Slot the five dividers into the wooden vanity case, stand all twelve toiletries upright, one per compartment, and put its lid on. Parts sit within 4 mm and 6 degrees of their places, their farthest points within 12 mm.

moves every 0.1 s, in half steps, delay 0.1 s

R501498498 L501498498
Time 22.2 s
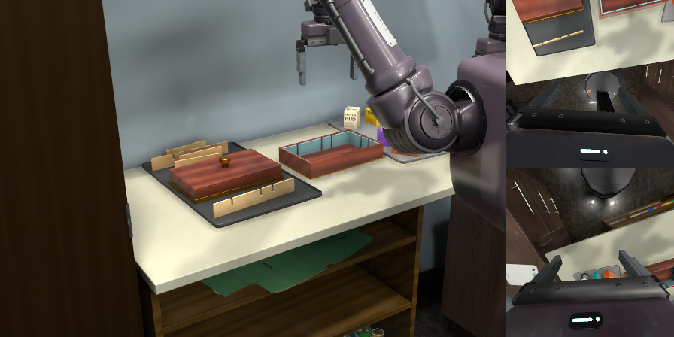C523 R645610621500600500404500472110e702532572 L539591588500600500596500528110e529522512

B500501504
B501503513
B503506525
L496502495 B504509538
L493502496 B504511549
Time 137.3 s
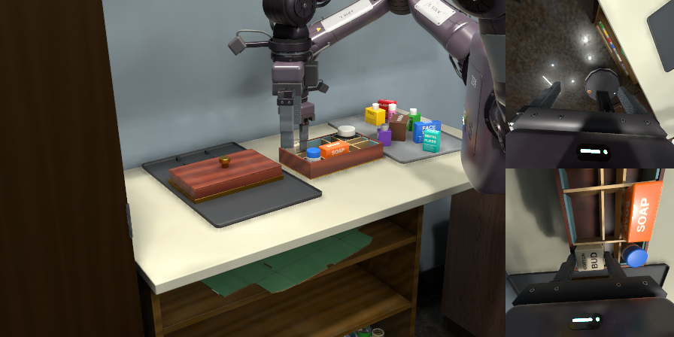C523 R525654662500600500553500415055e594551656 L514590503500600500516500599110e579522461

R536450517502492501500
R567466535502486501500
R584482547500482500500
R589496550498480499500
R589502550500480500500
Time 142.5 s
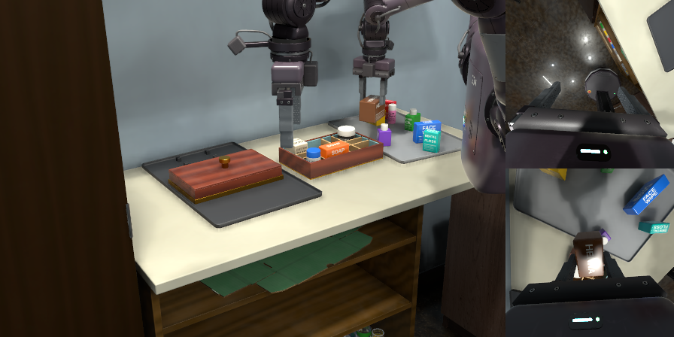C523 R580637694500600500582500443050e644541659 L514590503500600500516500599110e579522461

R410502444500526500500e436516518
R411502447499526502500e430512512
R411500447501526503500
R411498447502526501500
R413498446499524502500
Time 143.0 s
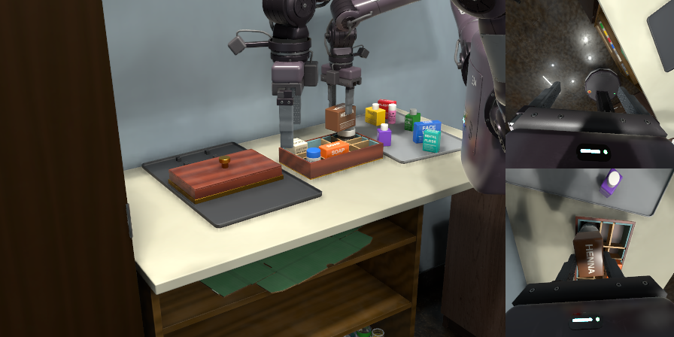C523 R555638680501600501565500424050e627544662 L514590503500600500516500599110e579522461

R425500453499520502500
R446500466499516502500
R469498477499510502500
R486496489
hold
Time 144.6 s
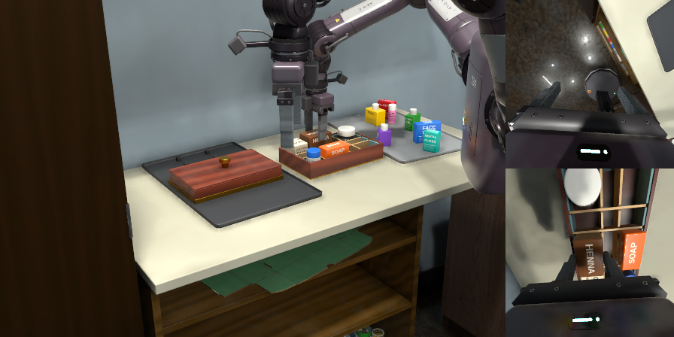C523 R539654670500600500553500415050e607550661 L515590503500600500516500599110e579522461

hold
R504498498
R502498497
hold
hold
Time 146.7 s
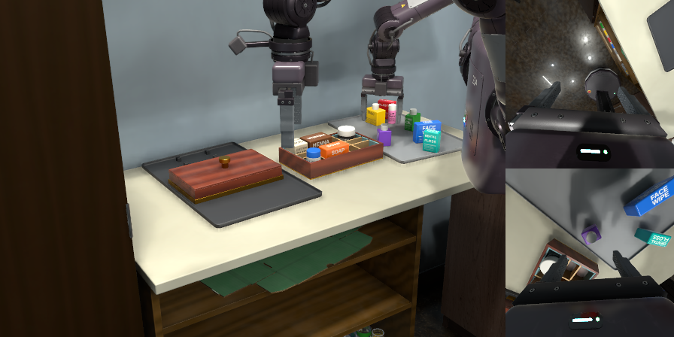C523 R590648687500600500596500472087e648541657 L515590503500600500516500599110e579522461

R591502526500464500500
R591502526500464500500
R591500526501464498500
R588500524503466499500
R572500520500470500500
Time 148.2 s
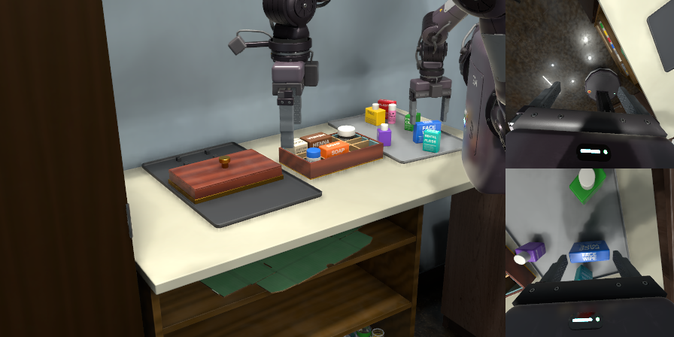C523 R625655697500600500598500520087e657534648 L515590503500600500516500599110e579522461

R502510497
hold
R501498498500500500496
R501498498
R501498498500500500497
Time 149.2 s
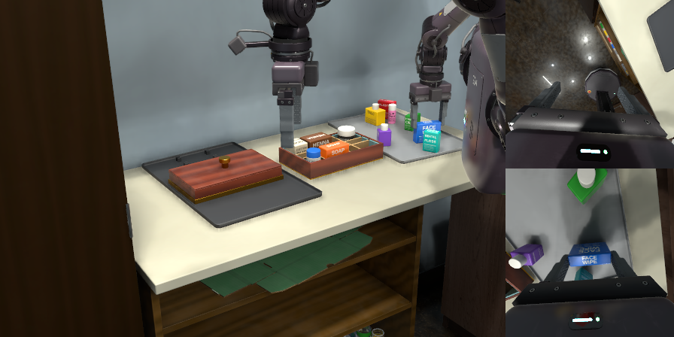C523 R625657697500600500598500519078e657536649 L515590503500600500516500599110e579522461

R502442497
R499420497e508470463
R491414492500498500500e527486467
R463434480500494500500e534512490
R435460468500492500500e529532517
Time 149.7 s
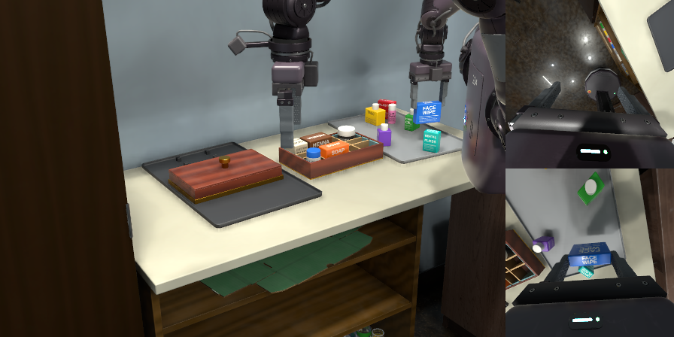C523 R623639696500600500598500521077e660530641 L515590502500600500516500599110e579522461

R417484460500490500500e516548540
R407496457500488500500e495548551
R405500456500488500500e470534550
R406502454500488500500
R407502452500486500500e442510540
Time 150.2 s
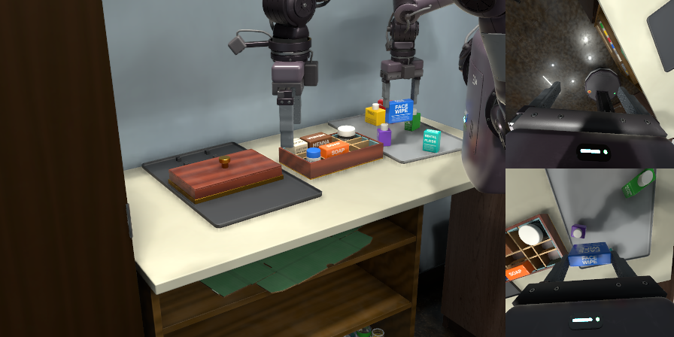C523 R598637686500600500595500531078e662540650 L515590503500600500516500599110e579522461

R409500453500488500500e435508536
R408502455500488500500
R407502457499488502500
R407500457499488502500
R408500455500488500500e412504515
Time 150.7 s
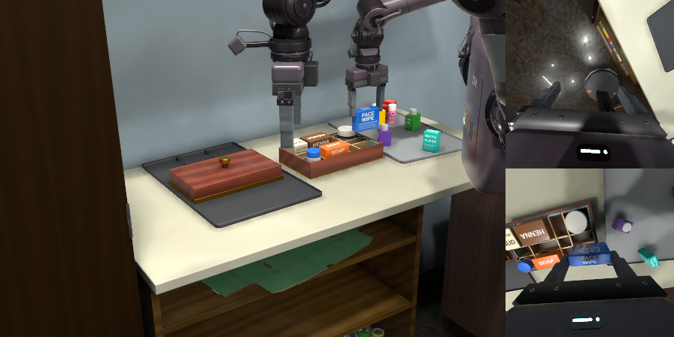C523 R572638673500600500591500542078e645545661 L515590503500600500516500599110e579522461

R406500454502488501500e405488499
R408498455501488503500
R424500460499488502500
R444500469499490502500e439496489
R466498482e464502495
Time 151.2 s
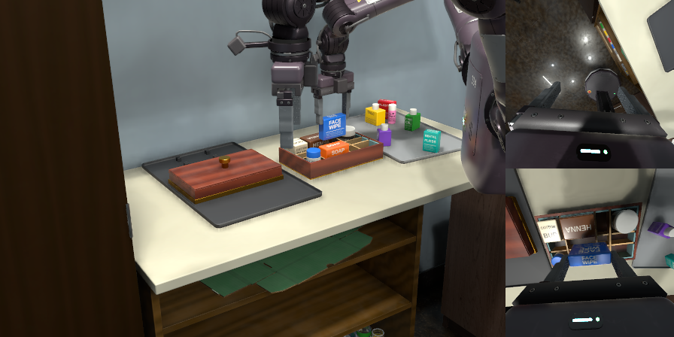C523 R548639662501600500586499552078e621543661 L514591503500600500516500599110e579522461

R486496492e480502498
R498496496
hold
hold
hold
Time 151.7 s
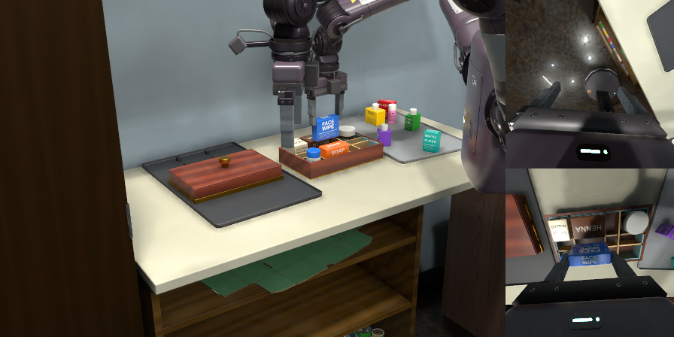C523 R545638661500600500585500553077e617543660 L515590503500600500516500599110e579522461

R501520498
R504540498
R504548498
R503546499
R503546499
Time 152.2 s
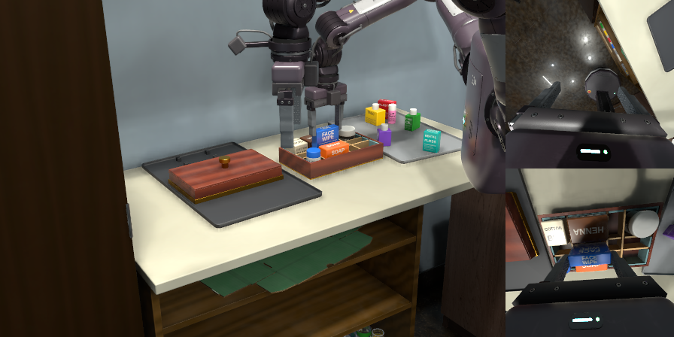C523 R545647661500600500585500553077e615546661 L515590503500600500516500599110e579522461

R502544497
R502528497
R501510498500500500505
R501502498
hold
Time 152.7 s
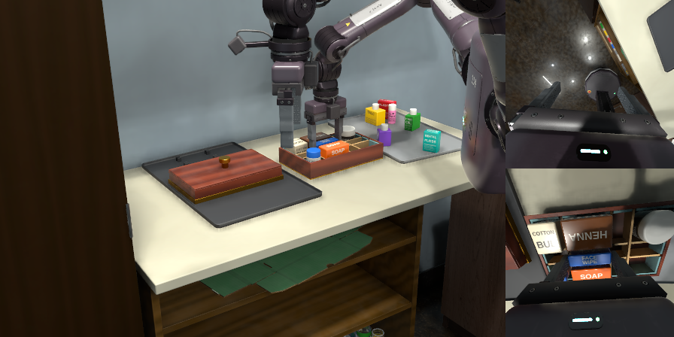C523 R545656661500600500585500553078e611549663 L515590503500600500516500599110e579522461

hold
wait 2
R504470500500500500497
R509446508500502500500
R528452535500514500500
R546470567500524500500
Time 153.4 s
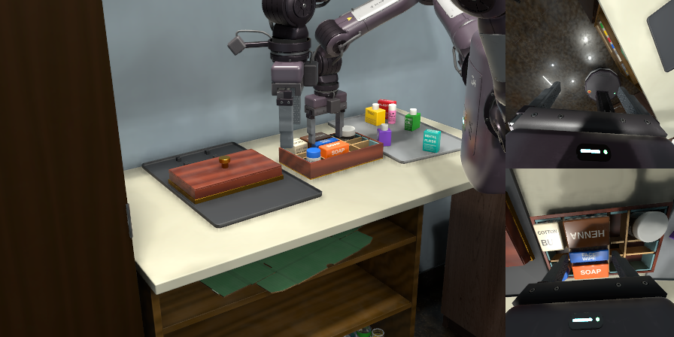C523 R545650662500600500585500552083e614547662 L514590503500600500516500599110e579522461

R558486583500530500500
R559498589501532498497
R559502589501532498500
R560502587502532501497
R560500587503530499500
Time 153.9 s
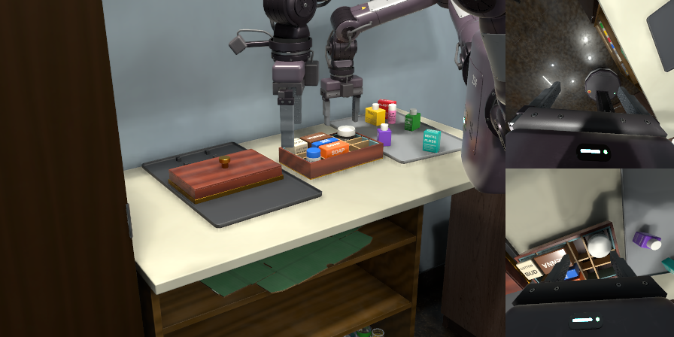C523 R560647684500600499596500527077e628552667 L515590503500600500516500599110e579522461

R560500587501530498497
R560500587501532498500
R560502587502532501497
R560500587502532501500
R561500585501532498500
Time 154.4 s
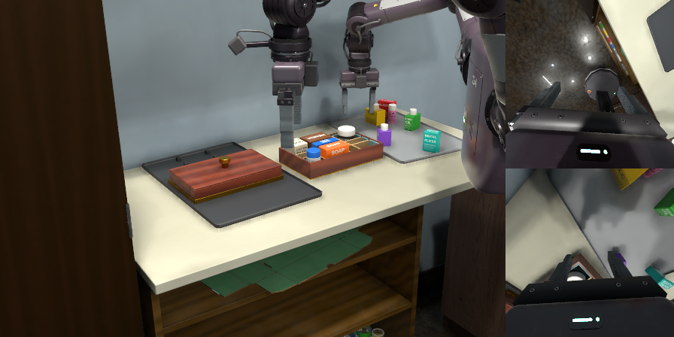C523 R577648712500600500600500494068e635557668 L515590503500600500516500599110e579522461

R561502585501532498500
R558502586502530501500
R558500586502530501500
R560500587501532498500
R558502586501532498500e433524502
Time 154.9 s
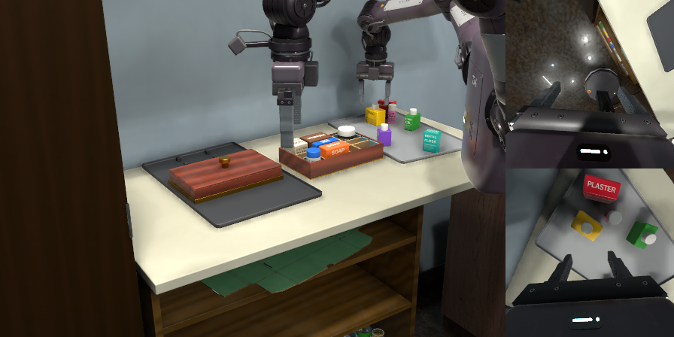C523 R592649734500600500594500467068e630561670 L515590503500600500516500599110e579522461

R554502581502530501500e442532503
R548498568502524501500e462544505
R541498552503520499500e482548508
R526498527e492534505
Re497512501
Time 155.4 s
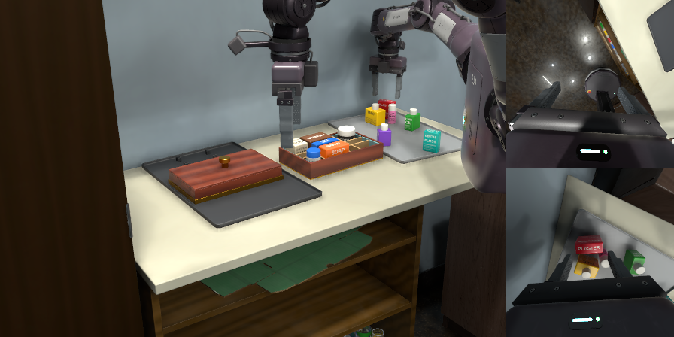C523 R605649755500600500583500444068e617571672 L515590503500600500516500599110e579522461

hold
hold
hold
hold
R500510496
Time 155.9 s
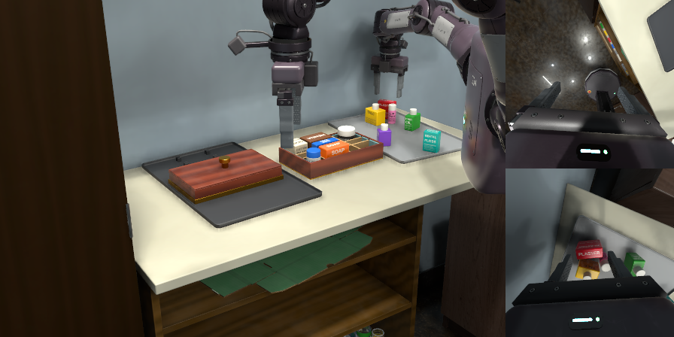C523 R606649756500600500582500443068e617572672 L515590503500600500516500599110e579522461

R500524496500498500500e502504501
R500528496e503504502
R500524496500500500497e502504501
R502516497
R503510495
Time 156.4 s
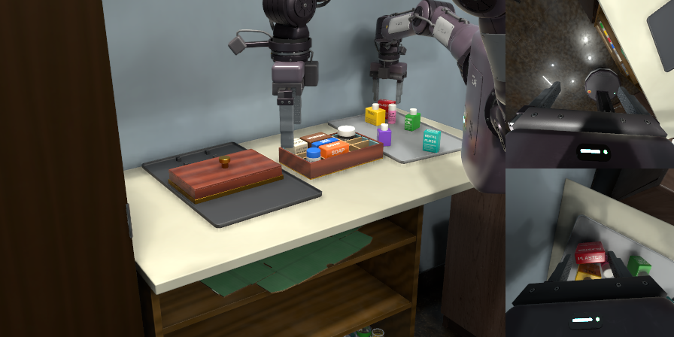C523 R606655756500600500583500444068e618573672 L515590503500600500516500599110e579522461

hold
hold
R502496497500500500497
hold
R502496497500500500497
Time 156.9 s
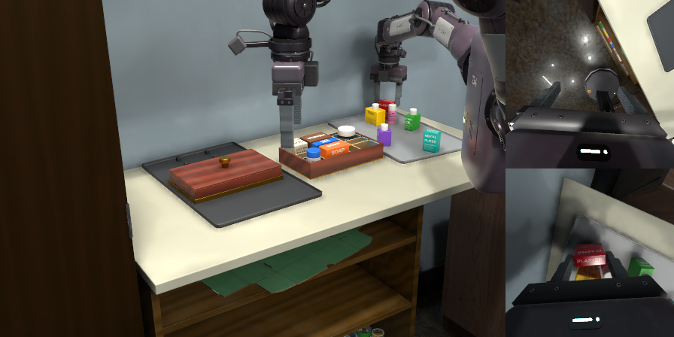C523 R606657756501600500583500444062e618573672 L515590503500600500516500599110e579522461

hold
R501498494502500501497
hold
hold
R502472497
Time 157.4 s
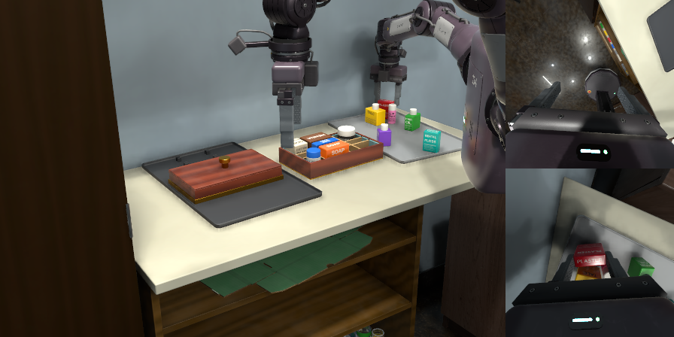C523 R606657756500600501583500444058e618573672 L515590503500600500516500599110e579522461

R502444497
R501422494500498500500
R498416487500496500500
R485430463500488500500
R475454436500476500500
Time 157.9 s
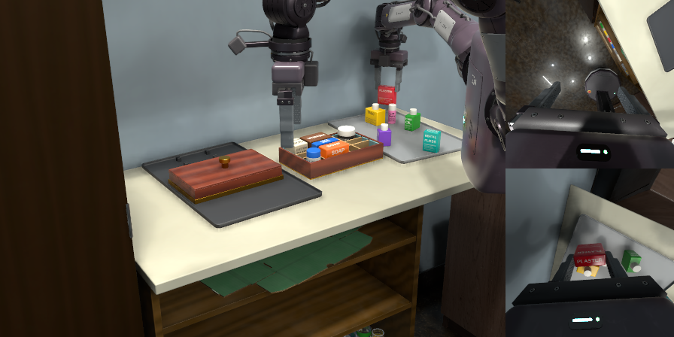C523 R605642755500600501583500445058e618565670 L515590503500600500516500599110e579522461

R468476421498468499500
R467492415498466499500
R466500412500466500500
R463500413500464500500
R463500413498464499500
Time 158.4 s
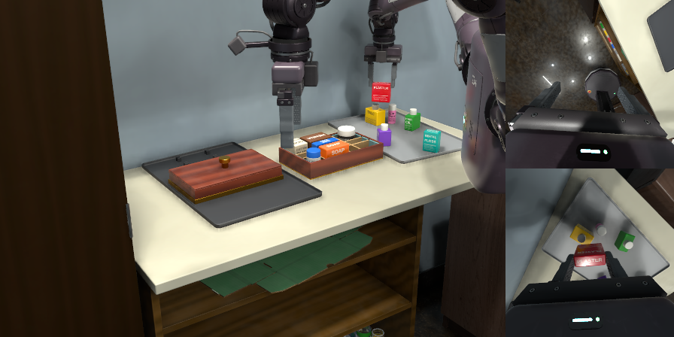C523 R596637735500600501596500471058e627545663 L515590503500600500516500599110e579522461

R461500412498466499500
R461502412499466502500
R463502413499464502500
R463500413500466500500
R463500413500466500500
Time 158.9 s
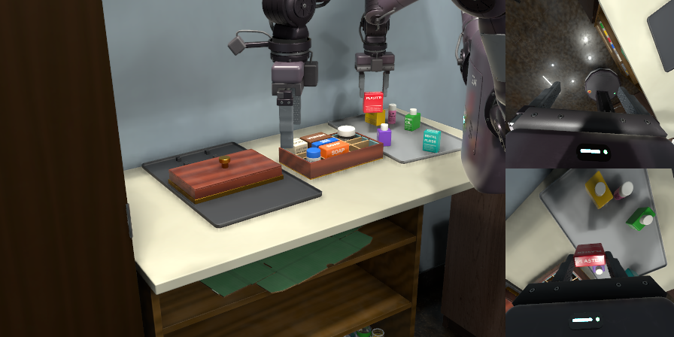C523 R585637712500600500600500505058e633536656 L515590503500600500516500599110e579522461

R463500413498466499500e506494494
R462500415497464501500e506502501
R462502415499464502500e508510507
R465502419500468500500e500508507
R471500432500474500500
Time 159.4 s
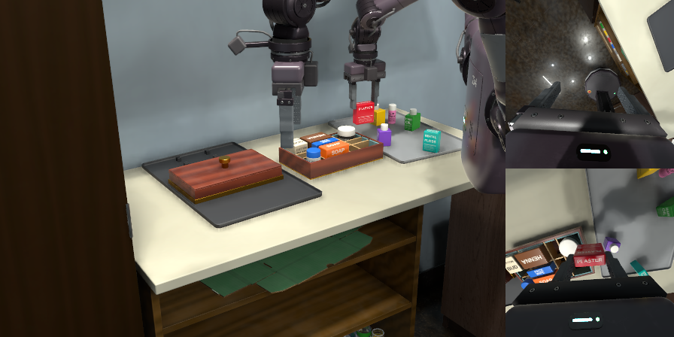C523 R574638688500600500593500538058e636534654 L515590503500600500516500599110e579522461

R479500448500480500500
R487498467500486500500
R494498483
R500498493499498502500
hold
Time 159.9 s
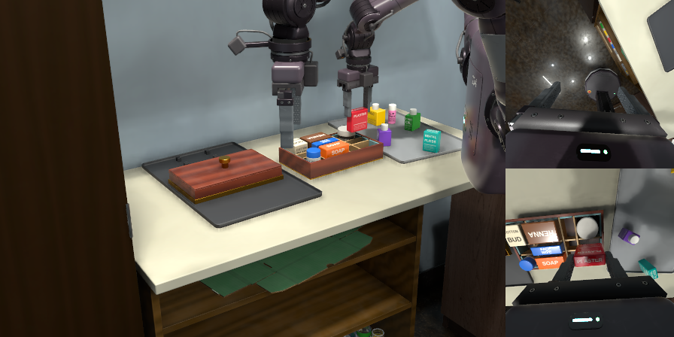C523 R569638676500600501585499553058e634533654 L515590503500600500516500599110e579522461

R504498498
hold
R501502498
R501518498
R503538499
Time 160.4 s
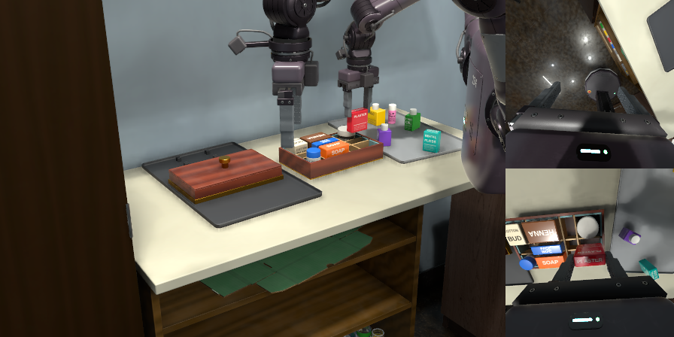C523 R569639676500600500585500553058e634534655 L515590503500600500516500599110e579522461

R503548499
R503548499500500500500
R501548498
R501544498
R502528497
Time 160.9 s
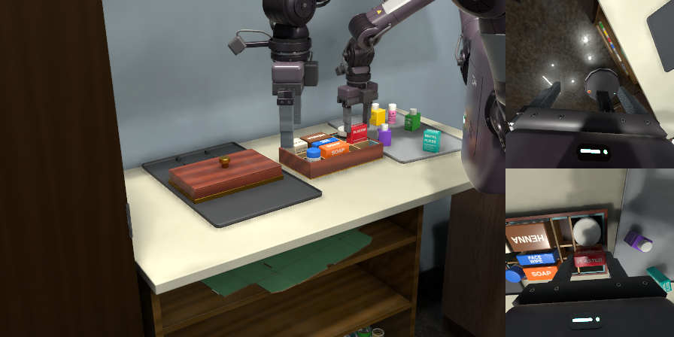C523 R569652676500600500585500553058e631540659 L515590503500600500516500599110e579522461

R502510497500500500505
hold
R503500499
hold
hold
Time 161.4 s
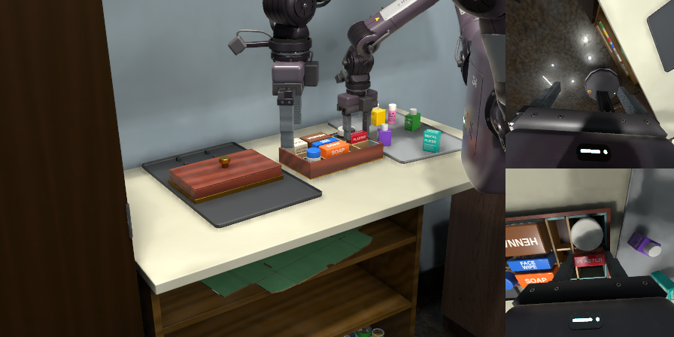C523 R569656676500600500585500553060e629542661 L515590503500600500516500599110e579522461

R501498498
hold
hold
hold
hold
R504470500500500500497
